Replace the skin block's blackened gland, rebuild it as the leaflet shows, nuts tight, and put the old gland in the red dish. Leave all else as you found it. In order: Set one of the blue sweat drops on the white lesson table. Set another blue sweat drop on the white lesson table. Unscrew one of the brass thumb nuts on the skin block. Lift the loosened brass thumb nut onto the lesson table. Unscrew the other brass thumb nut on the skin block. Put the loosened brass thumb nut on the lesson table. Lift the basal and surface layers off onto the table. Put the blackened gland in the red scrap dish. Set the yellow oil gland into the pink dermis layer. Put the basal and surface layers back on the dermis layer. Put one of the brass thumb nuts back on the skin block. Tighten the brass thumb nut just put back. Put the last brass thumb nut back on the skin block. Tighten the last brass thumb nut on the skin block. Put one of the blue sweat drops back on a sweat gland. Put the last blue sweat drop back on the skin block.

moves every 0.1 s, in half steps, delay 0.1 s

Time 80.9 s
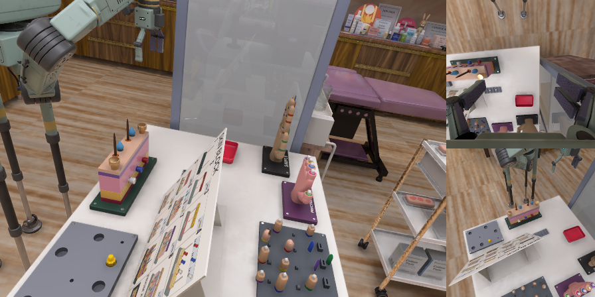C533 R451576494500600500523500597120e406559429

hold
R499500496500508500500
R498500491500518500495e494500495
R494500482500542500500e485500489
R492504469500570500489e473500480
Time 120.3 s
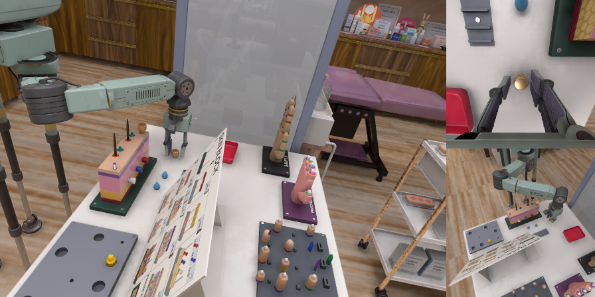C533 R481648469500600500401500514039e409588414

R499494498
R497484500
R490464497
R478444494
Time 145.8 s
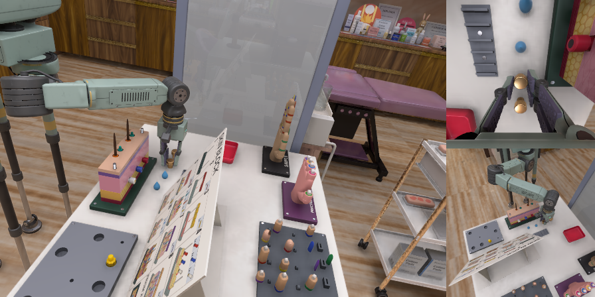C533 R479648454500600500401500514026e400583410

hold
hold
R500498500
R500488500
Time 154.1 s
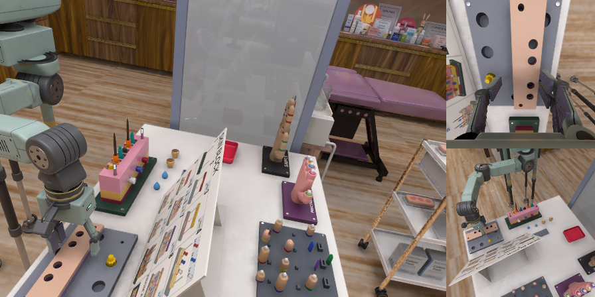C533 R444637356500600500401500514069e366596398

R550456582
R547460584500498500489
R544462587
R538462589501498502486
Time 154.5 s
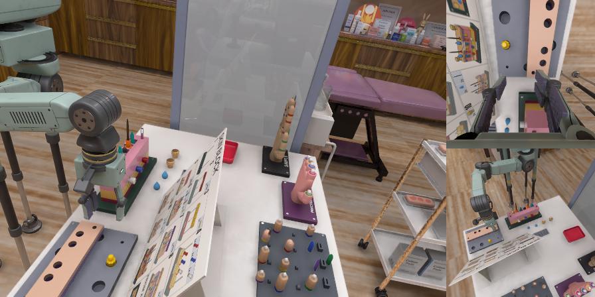C533 R456627376500600499401500512049e372589400

R536464593503498500500
R530466595502498499487
R524468597
R515468601500498500488
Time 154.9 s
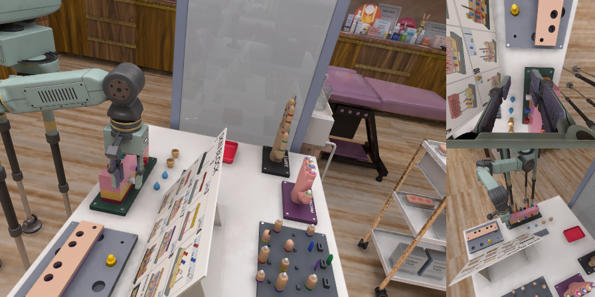C533 R462620393500600500401500511034e375585402

R506472602
R491476599503498500492
R476482595503498500500
R460490587
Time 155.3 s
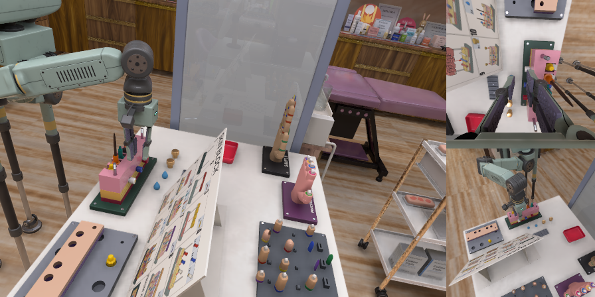C533 R461614418500600499400500509021e375579404

R446500575e464500494
R443506557503498500500
R452510536
R467510519
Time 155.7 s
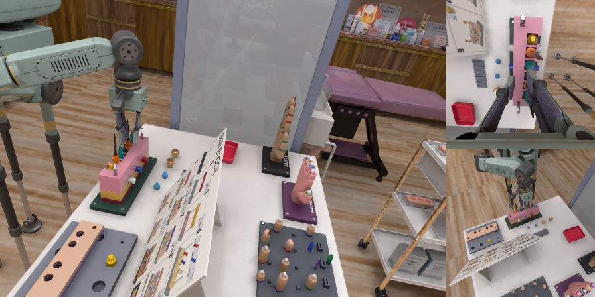C533 R450615430500600499400500508021e368579403

R483506507
hold
hold
hold
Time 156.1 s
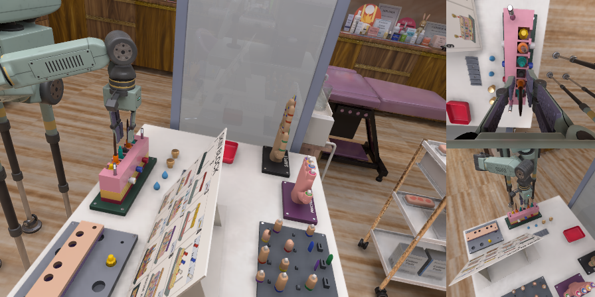C533 R448615431500600500400500509021e366580403

R500508500
R500518500
R499530498
R500536497
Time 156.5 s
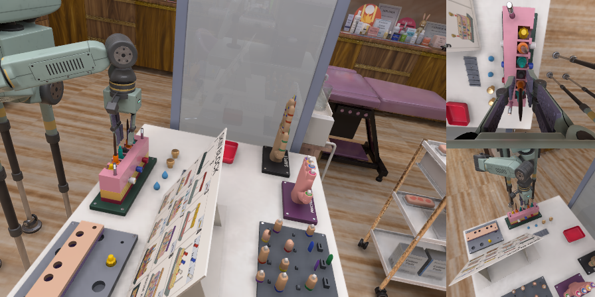C533 R448618431500600500400500508021e366580403

R502532499
R500524500
hold
R500502500
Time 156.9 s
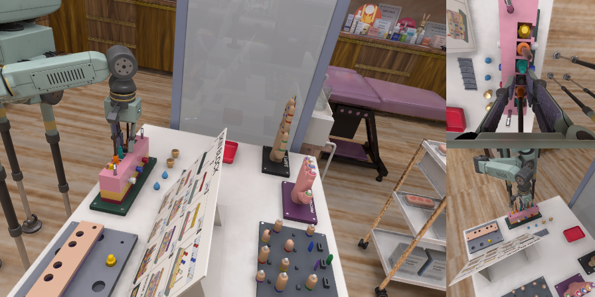C533 R448624431500600500400500509021e365584401

R500500500500500500490
R500500500500500500486
hold
hold
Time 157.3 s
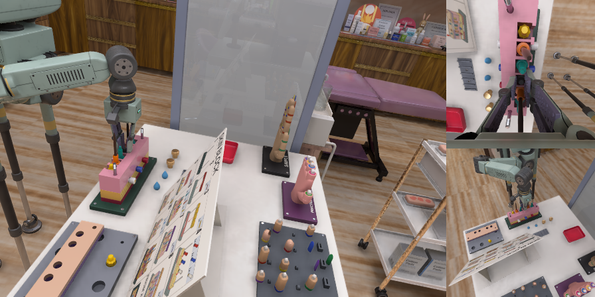C533 R448624431500600500400500509010e365584401

hold
hold
R500498500500500500497
R500492500
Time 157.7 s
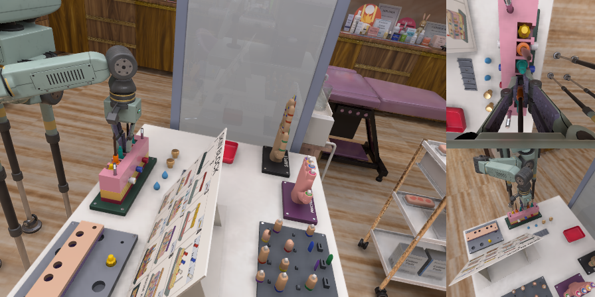C533 R448624431500600500400500509009e365584401

R500484500
R500470500
R503460500
R513456498
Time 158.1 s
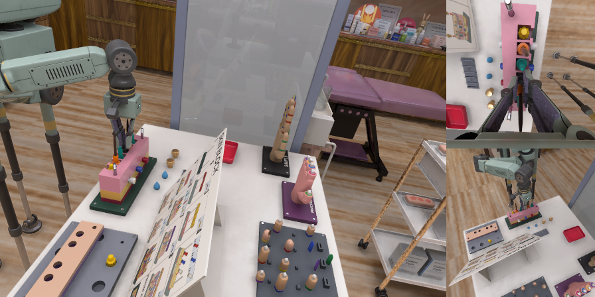C533 R448618431500600500400500509009e366581402

R531460495
R559468499
R583474508498502501500e584484520
R595488527
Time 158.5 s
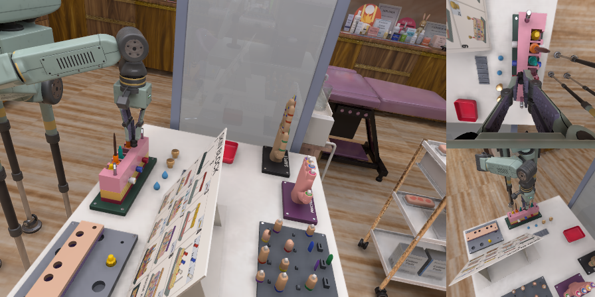C533 R460611431499600500400499509009e378576406

R594502547499502498500
R589514564
R583524573499502498500
R580530575
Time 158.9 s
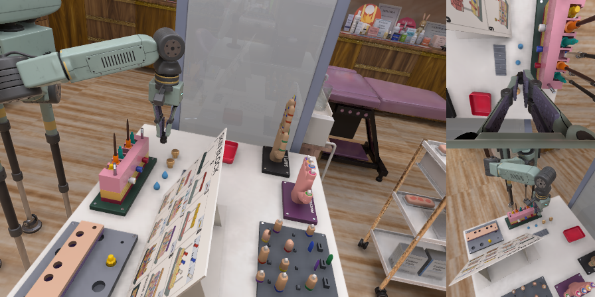C533 R479613443499600500401499510009e398575413

R577532578500502497500
R574536577500504497500
R574538577
R577540578
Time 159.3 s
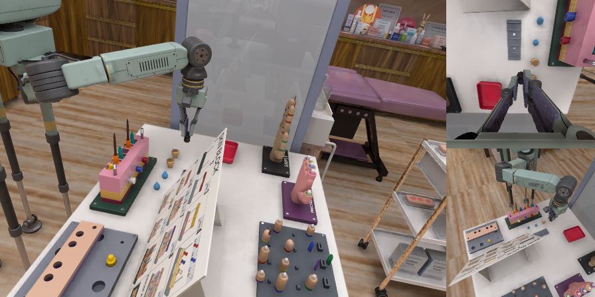C533 R495620460499600500401499512009e415577423

R576540573499502498500
R579540574
R578540569500502497500
R575540564
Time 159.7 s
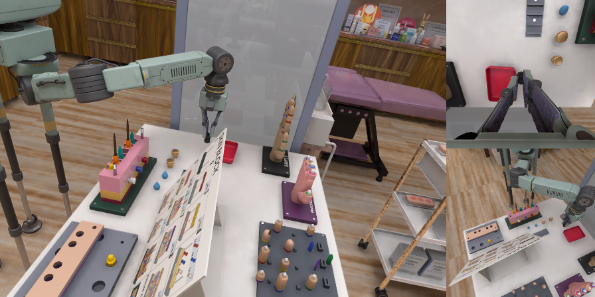C533 R510627473499600500401499513009e428580433

R570540558
R552534541
R533524525
R518514511
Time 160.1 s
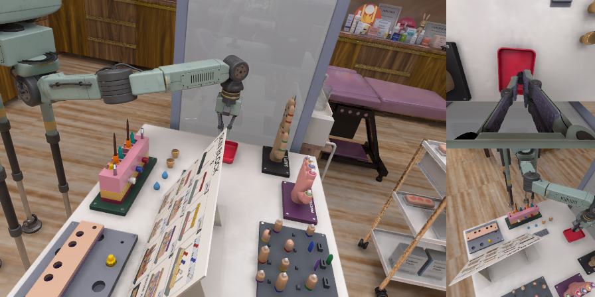C533 R523634484500600500401500514009e440586448

hold
R500502500
hold
R500500500
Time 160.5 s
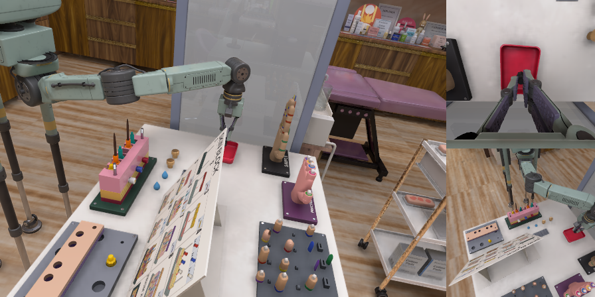C533 R524636484500600500401500514009e441587450

hold
hold
R500506500
R500514500
R500524500
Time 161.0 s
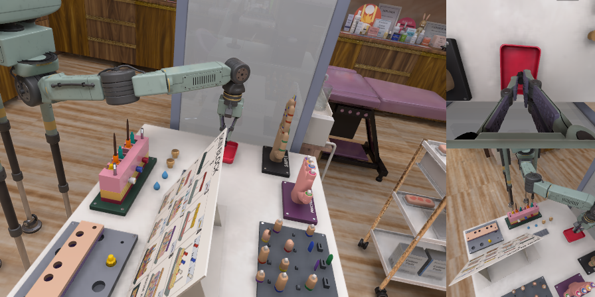C533 R524637485500600500401500514009e441588450

R500530500
R500528500
R500520500
R500510500
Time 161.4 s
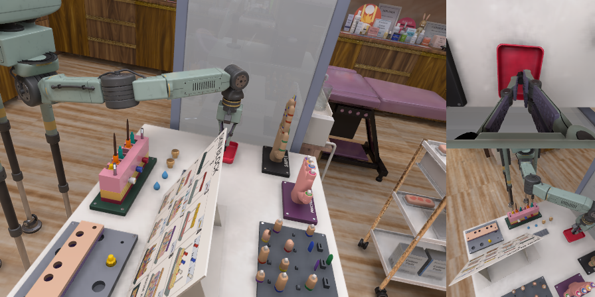C533 R524643485500600500401500514009e441590449

R500504500500500500519
hold
hold
hold
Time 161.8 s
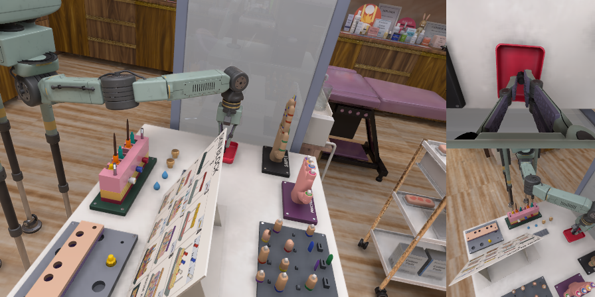C533 R524643485500600500401500514019e441590448

hold
hold
hold
R499494498
R495486494
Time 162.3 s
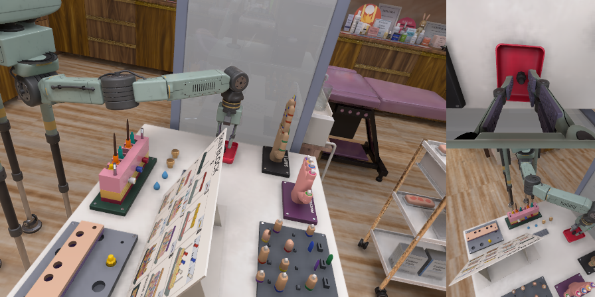C533 R524643485500600500401500514028e441590448

R481478481
R462476466
R443480445e455488429
R433486433
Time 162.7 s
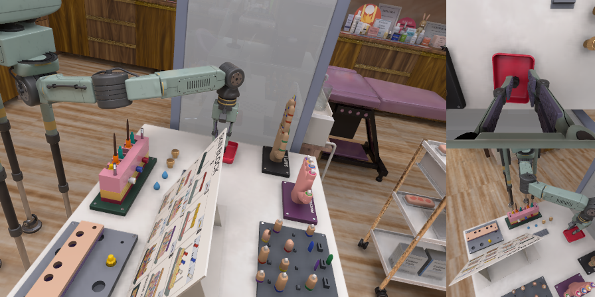C533 R516638478501600500401501514028e435587439

R428488422
R425488419
R430490418
R432492414500500503497
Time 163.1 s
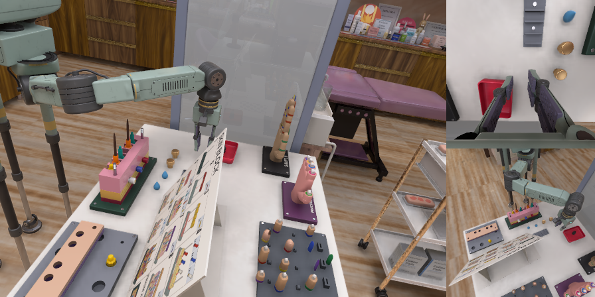C533 R501636461501600500401501514028e419584422

R435490411
R436490410
R440492408
R441494407
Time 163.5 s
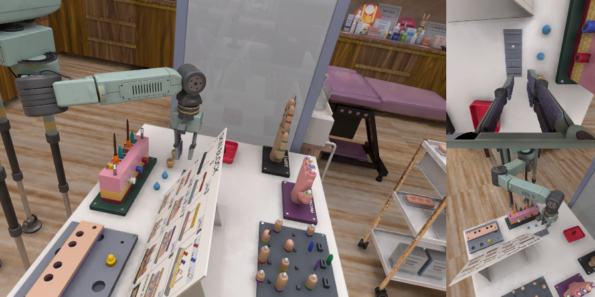C533 R487634442501600500401501514025e402583411

R444494404e430510465
R450492405
R452494401
R454494400500500500497
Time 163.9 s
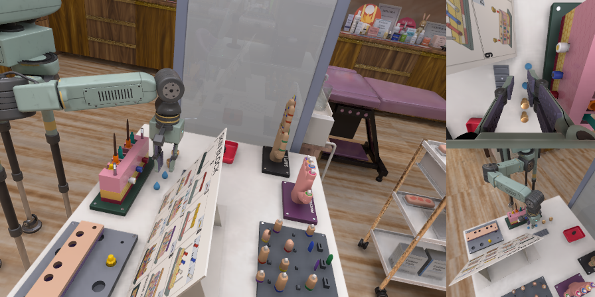C533 R477633424500600500401500514025e391584406

R455496399500500500497
R461496400
R466498396
R469498394
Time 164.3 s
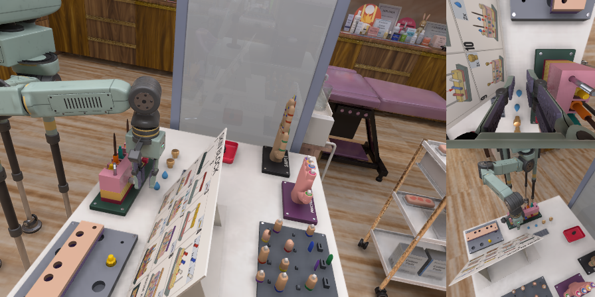C533 R467632399501600500401500514022e378586402

R473500396
R476502393
R483506393
R488510392
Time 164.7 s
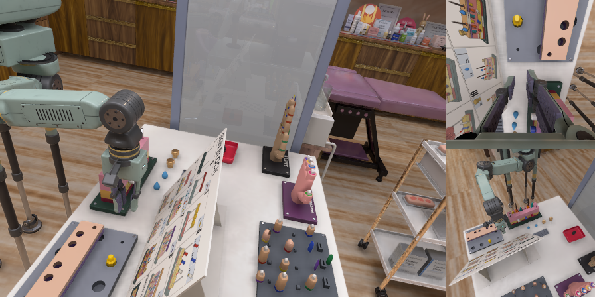C533 R462632376500600501401500514022e377588401

R494518398
R498524407
R503530430
R505530456
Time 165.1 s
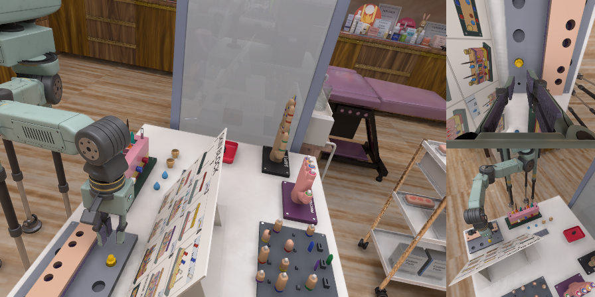C533 R461637357500600501401500514022e384592402

R505520479
R502510493
R502504499
hold
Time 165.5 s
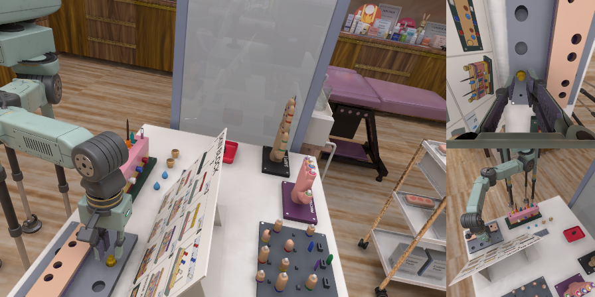C533 R461640354500600500401500514022e386593402

R501502502
hold
R500500500
hold
R500500500
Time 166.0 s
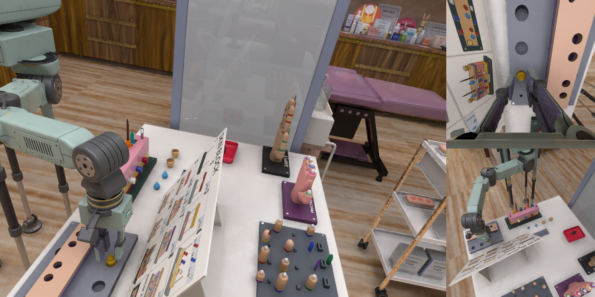C533 R461640354500600500401500514022e386593402

R500506500
R500512500
R500516500
R500516500
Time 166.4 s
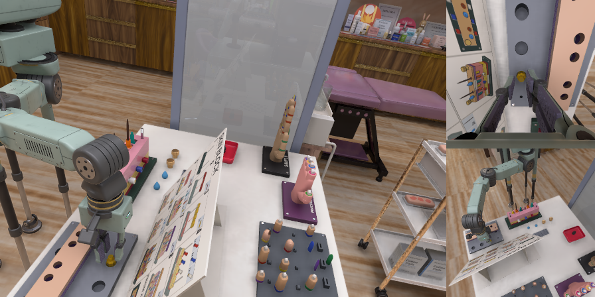C533 R461642354500600500401500514022e385594401

hold
hold
R500500500500500500485
hold
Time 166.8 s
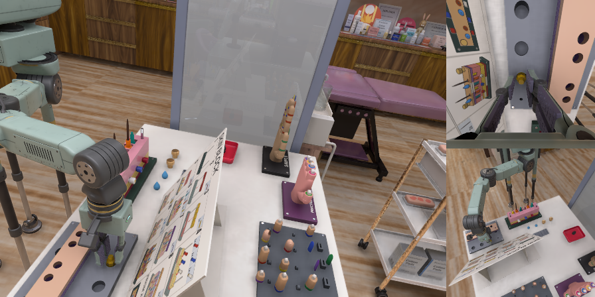C533 R461643354500600500401500514022e385595401

hold
hold
hold
hold
